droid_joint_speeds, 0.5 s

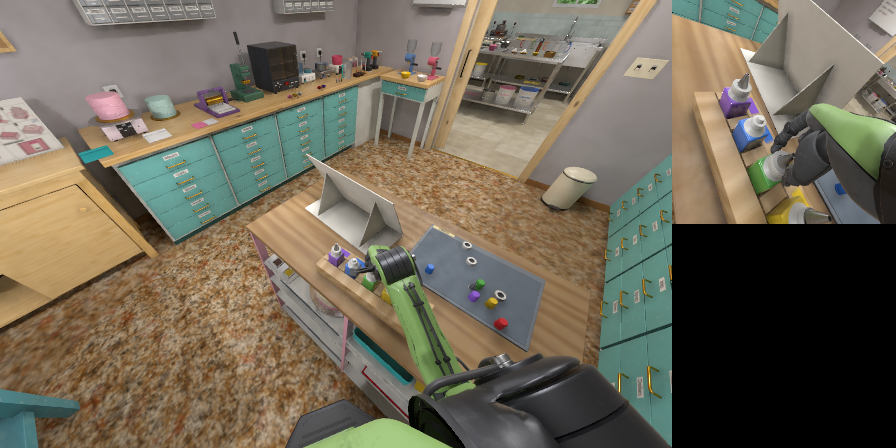R joints 0 15 127 -93 25, 448 -242 115, 0 0 -100, 94 -35 0, 6, tips -1 32 124, 30 60 126, 7 45 69, -11 42 61. Torso joints 793. Base. Head -17 46. Camera 127 -24 709, 66 -21 -72, -30 -95 0

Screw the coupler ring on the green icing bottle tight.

[0.00, 0.00, 0.00, 0.00, 0.00, 1.00, 0.016, -0.001, -0.006, -0.014, 0.005, -0.002, 0.000, 0.000, 0.000, 0.000, 0.000, 0.000, 0.000, 0.000, 0.000, 0.000, 0.00, 0.00]
